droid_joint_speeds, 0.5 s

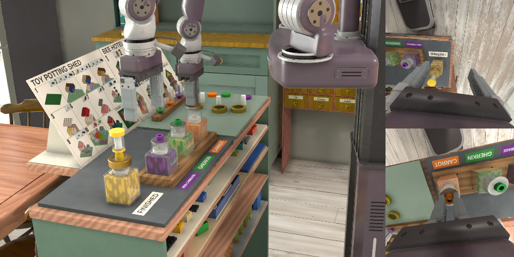R joints -19 34 31 102 0 14 31, 386 -76 1019, -1 0 -100, 21 98 0, 20. L joints 30 24 21 94 0 40 -50, 414 394 1154, 1 0 -100, 34 94 0, 94. Torso joints 906. Base. Camera 120 1490 1534, 16 -92 -36, -99 -15 -4

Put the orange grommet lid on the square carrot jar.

[0.01, 0.04, 0.02, -0.02, 0.00, -0.04, -0.01, 0.88, 0.00, 0.00, 0.00, 0.00, 0.00, 0.00, 0.00, 0.00, 0.000, 0.000, 0.000, 0.000]
